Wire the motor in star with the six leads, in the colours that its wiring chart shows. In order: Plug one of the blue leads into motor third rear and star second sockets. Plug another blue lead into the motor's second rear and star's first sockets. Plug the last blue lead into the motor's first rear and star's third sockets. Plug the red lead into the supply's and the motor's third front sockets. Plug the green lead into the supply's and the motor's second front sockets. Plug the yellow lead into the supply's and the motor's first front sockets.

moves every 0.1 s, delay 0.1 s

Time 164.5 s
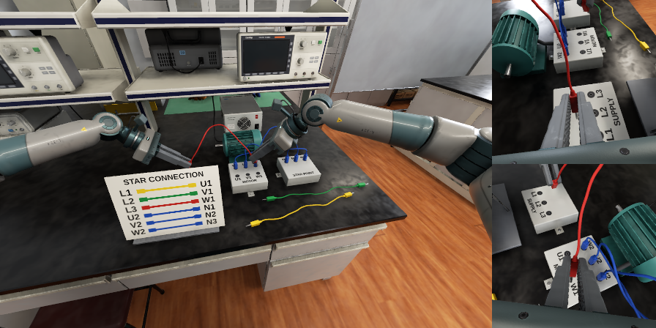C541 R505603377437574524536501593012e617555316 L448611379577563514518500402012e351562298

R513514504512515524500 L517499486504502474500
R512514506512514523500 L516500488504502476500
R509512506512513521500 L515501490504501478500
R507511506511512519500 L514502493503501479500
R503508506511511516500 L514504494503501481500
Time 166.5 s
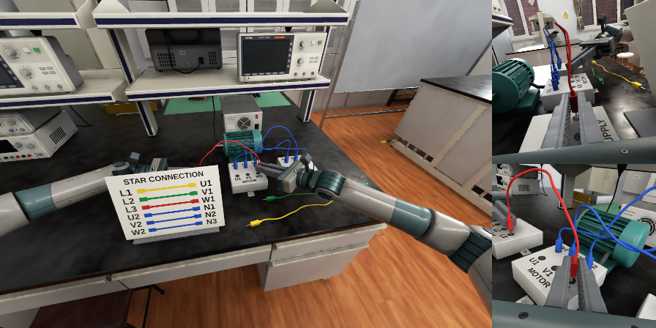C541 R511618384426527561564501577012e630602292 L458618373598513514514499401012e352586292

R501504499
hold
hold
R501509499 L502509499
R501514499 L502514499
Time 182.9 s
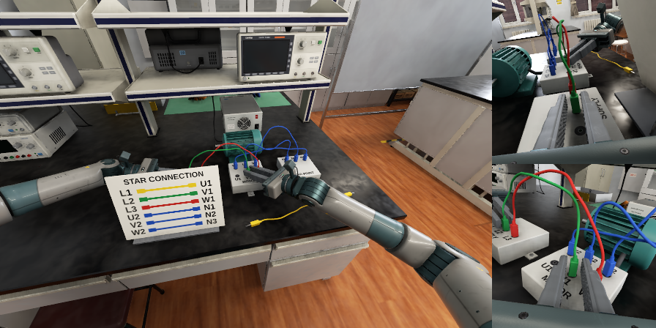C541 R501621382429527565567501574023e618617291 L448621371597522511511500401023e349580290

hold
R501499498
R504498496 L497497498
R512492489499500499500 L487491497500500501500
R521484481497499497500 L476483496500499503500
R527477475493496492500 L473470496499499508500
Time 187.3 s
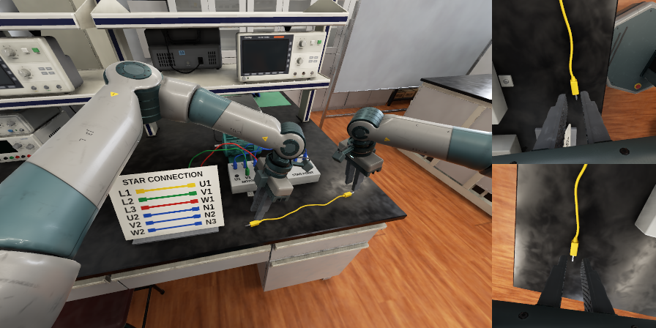C541 R596624364527596508470501595023e637554298 L507625333475596491532500405023e443534344

R495519496500496500500 L499519497500498500500
R495526496500496500500 L499526497
R497526498 L500526499
R498523499 L500523499
R499519499 L499519499
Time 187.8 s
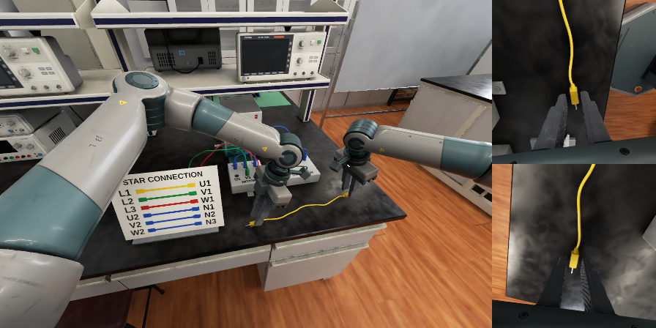C541 R595633363526596508466501594023e637558297 L507633333475596490534499406023e444539344

L499512499
R498505499
R499500499
hold
R499500499
hold
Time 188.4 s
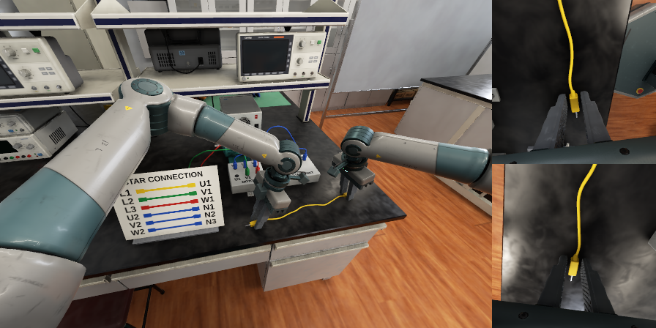C541 R595637363526596509466500594023e637561298 L507637333475596491534500406023e445542345

R499500499500500500477 L499501499500500500477
hold
hold
hold
hold
hold
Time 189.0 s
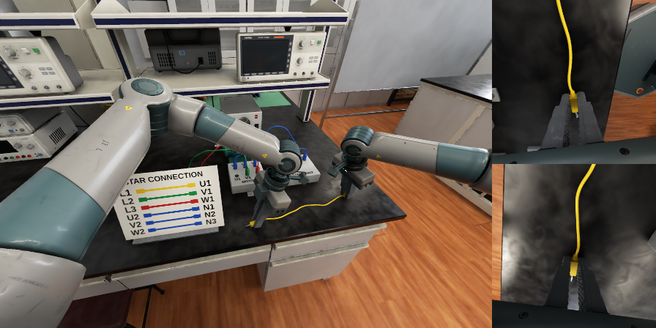C541 R595637363526596509466500594012e637561298 L507637333475596491534500406012e445542345

R497492498498503503500 L500486502501500495500
R494483497497507507500 L500471506503501491500
R485476497496512512500 L499450512505502484500e456469494
R474474496496515517500 L496437516507503480500
R462477495496517519500 L492429521507503477500
R453480495497518521500 L488427525507503477500
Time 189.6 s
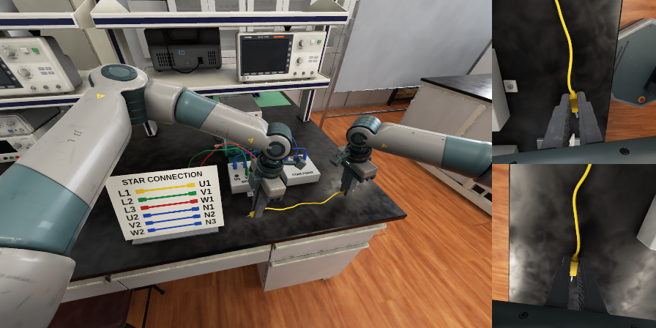C541 R591631362515599503477501597012e638559297 L507624336489599496532500405012e433533343

R445484496498518521500e496502504 L484427528507503477500
R439486496499517521500 L480428529507503477500
R433487497500517522500 L475430530507503477500
R429488498501518523500 L470434530506504477500
R425488500502519525500 L463439532506504475500
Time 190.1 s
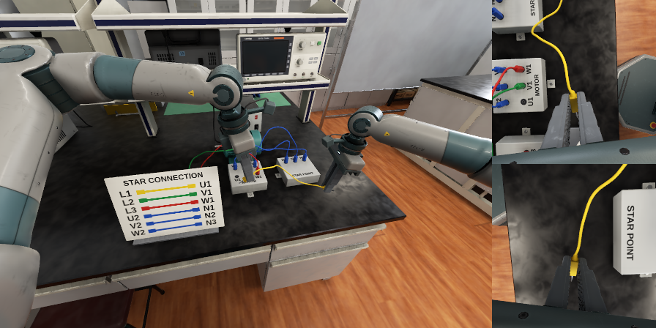C541 R571626361489599500500500600012e636561299 L502597347519598505528499404012e401526334

R422487502504519526500 L457447533507504474500
R424486505506519527500e497520501 L448462531507503473500
R428484508507519527500e497522500 L441479527506503474500e428544450
R435482510508518525500 L435497521506503475500e433548445
R441481510509516523500 L433511516505503478500e440548443
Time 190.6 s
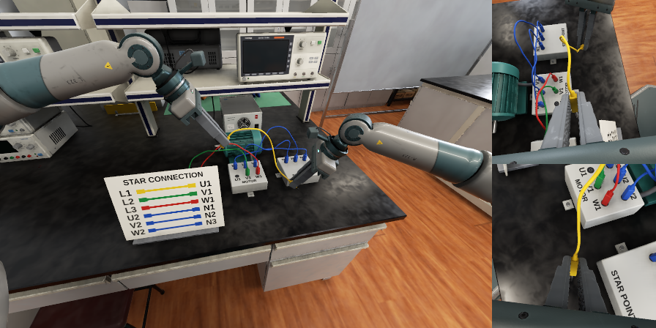C541 R537620362453587514530501595012e635568300 L482574361557581512522499402012e369537317

R446482510509514520500 L432524511504503480500e449546443
R449482510509513519500 L433531509504503482500e458540445
R452484511509512518500 L436537506504503483500
R454485511510511517500 L440540505504502484500
R457487512511511517500 L447543504503502484500
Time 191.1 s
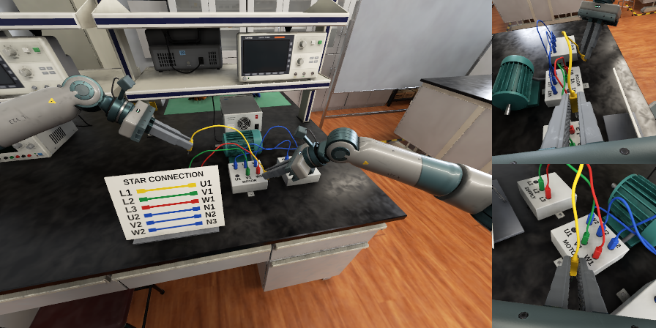C541 R516613367437570533548501588012e631577302 L457581367577562513518499402012e348555293

R458490513511511516500 L454546503503502484500
R460494516513512517500 L464549503503502484500
R462498518513512517500 L476550502503503483500
R468503518514512516500 L492547502503502484500
R476507517513511514500e463566484 L507540502503502486500
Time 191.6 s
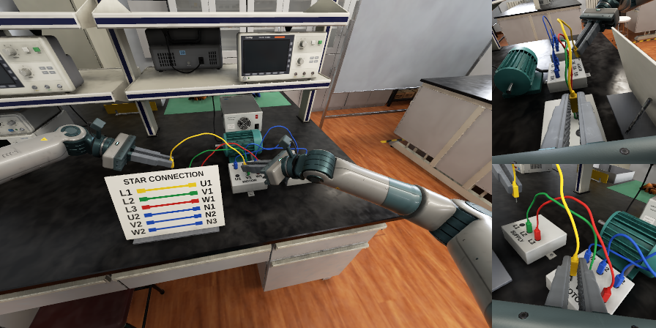C541 R496609374430544555562501578012e620597304 L436603369591539512514499401012e343566282

R486507511509508510500e474547486 L511525501502501491500
R494503505
R499500501502502502500
hold
L501499499
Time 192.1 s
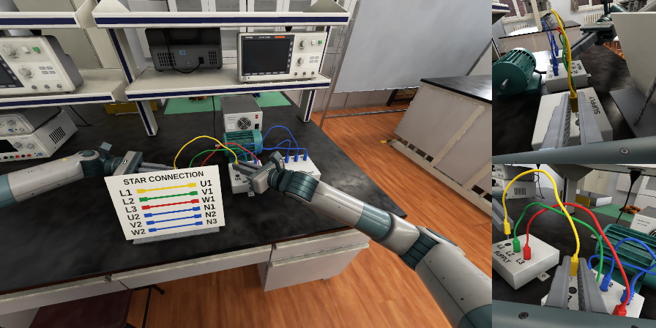C541 R490611378431528567570502571012e611615299 L437614370596526511512500401012e345573284

hold
R501499499
hold
R503498499 L503498498
hold
hold
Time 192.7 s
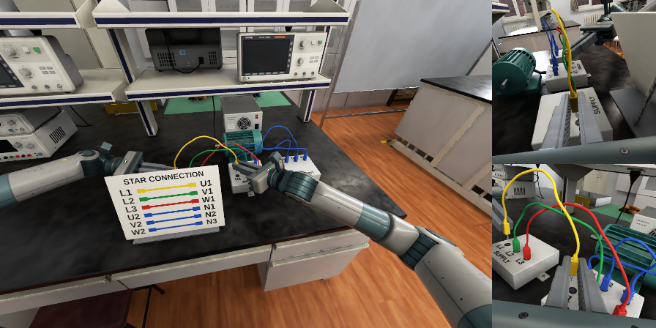C541 R490611378431528567570501571012e611615299 L437614370596526511512500401012e345573284

hold
L501499499
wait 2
R502508500 L501503498
R502516502e496513492 L501506498
R502519502e494517489 L500508498
R501515501e493518490 L500509499
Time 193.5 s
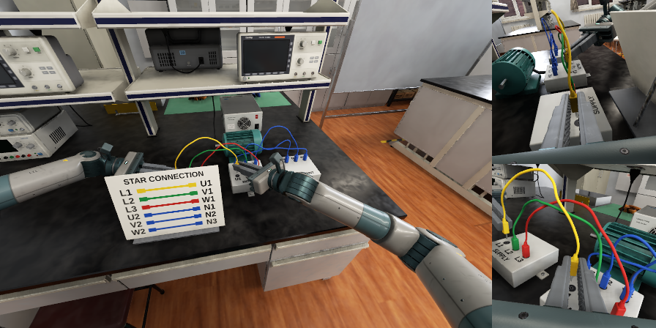C541 R490614379431528567570501571012e611616298 L438615369596526511512500401012e345574284

R501512500e493516490 L500511498e503503505
R501512499e493515491 L501512498
R501509499 L501508499
L502507499500500500500
hold
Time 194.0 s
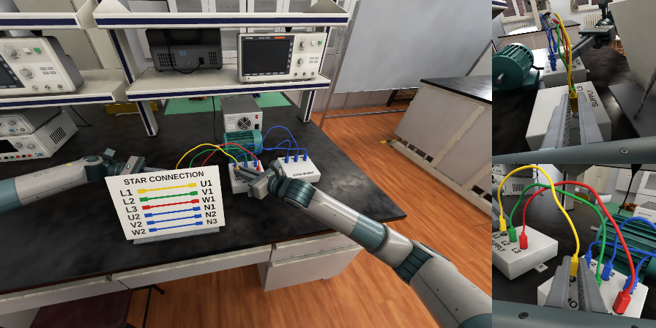C541 R490619380431527567570501571012e608623294 L438619369596526511512500401012e346575285

hold
R501502498
hold
R501506498 L502503500
R501512498e494512492 L502510500
R501517498e492517489 L502515500
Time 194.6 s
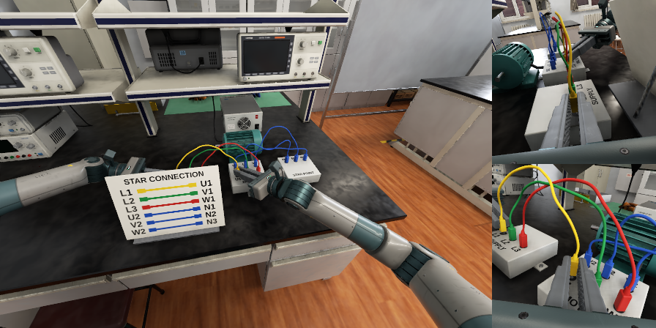C541 R490620380431527567570501571012e608624293 L438620369596525511512500401012e346575285

R501520498 L502518499
R501520498 L502516500
hold
L502516500
hold
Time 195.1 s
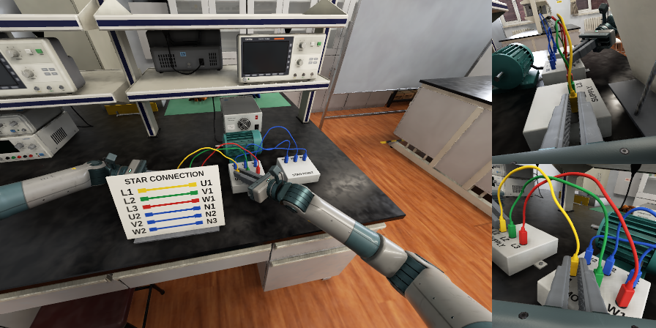C540 R490622381431524568570500571012e605629291 L437622370597523511512501401012e347578288

R501512499 L501511500
R501504499 L501503500
R501500499 L501499500
L501498500
hold
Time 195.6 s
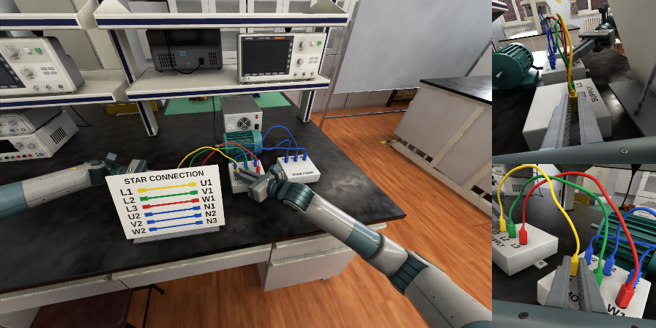C540 R490622380431526567570501571012e606628291 L438621370597523511511500401012e347577287

hold
hold
L501498498500500500500
hold
hold
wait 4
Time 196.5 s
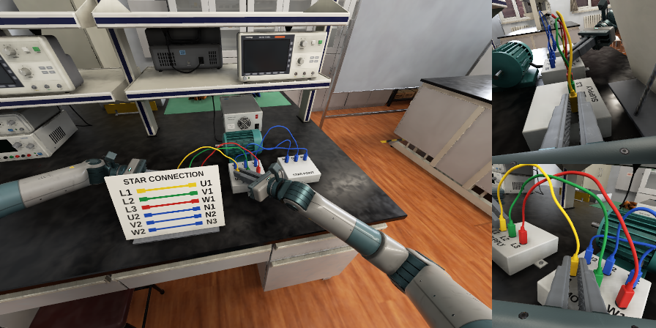C541 R490622379431527567570501571012e606627291 L438621369596525511511499401012e346576285

hold
R501499498499500500511 L501498499500500500511
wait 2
L500500499
hold
R501499499 L500500499500500501500
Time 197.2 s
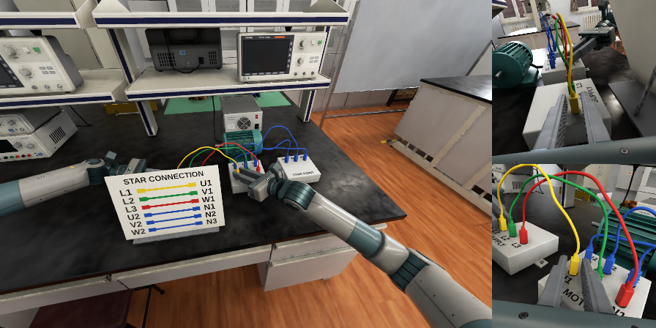C541 R490622379431528567570502571023e606627291 L438621369596525511511499401023e346576286

R503497497 L498497499
R511490490 L489491498
R519482481 L478483497
R529473471 L470476496
R536467464e539484484 L468472495
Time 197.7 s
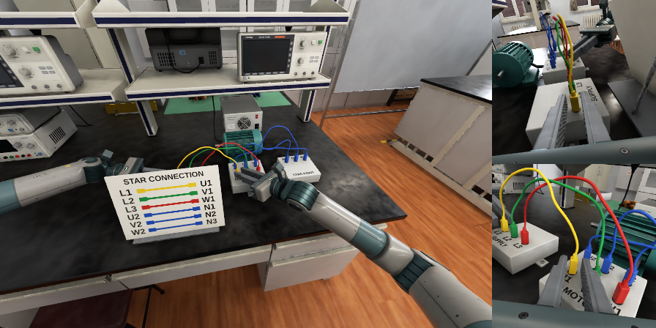C541 R492620378431528567570502571023e609626290 L436620369596525511511499401023e345575284

R541463460e544479482 L469470496
R543462459e546475480 L470470496
R543462458e547473478 L470471496
R540465461e543472478 L472473496
R527475472e530479484 L481481496
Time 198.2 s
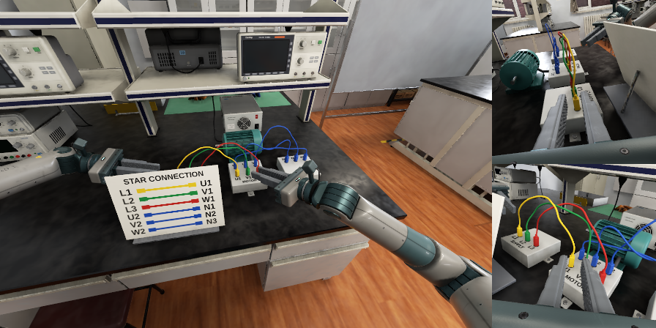C541 R509605361431528567570502571023e626618282 L421608367596526511512499401023e342569278

R514487485
L498496499
hold
hold
hold
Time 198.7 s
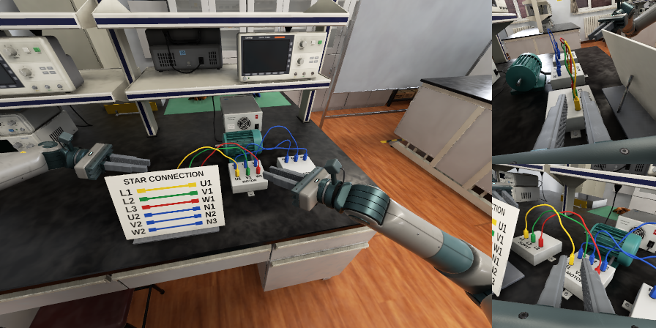C541 R516599355431528567570502571023e634613278 L416603367596526511512499401023e341567277

hold
hold
R501500499
hold
hold
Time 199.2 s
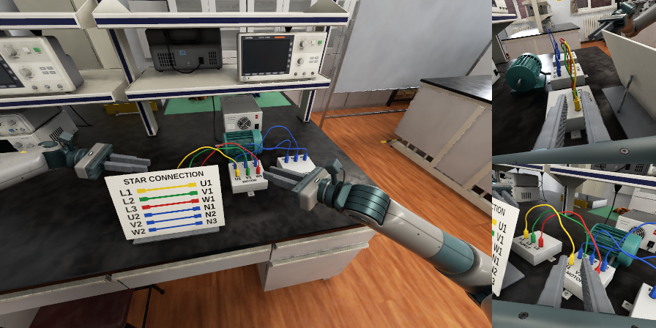C541 R516599355431528567570502571023e634613278 L416603367596525511512499401023e341567277

hold
hold
hold
hold
hold
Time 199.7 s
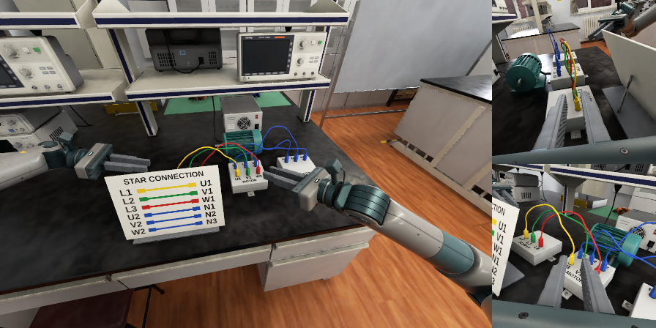C541 R516599355431528567570502571023e634613277 L416603367596525511512499401023e341567277

done
